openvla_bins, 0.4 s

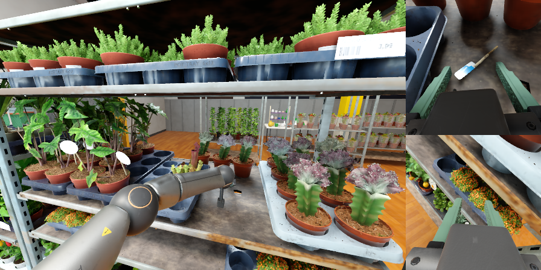R 307 350 331, -28 36 89, 86 -31 40, 40. L 81 228 702, 6 42 90, 100 2 -7, 80. Camera 1501, 0 -97 -22

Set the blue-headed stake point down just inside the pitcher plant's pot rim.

128 128 128 128 128 128 127 132 128 125 127 128 128 212
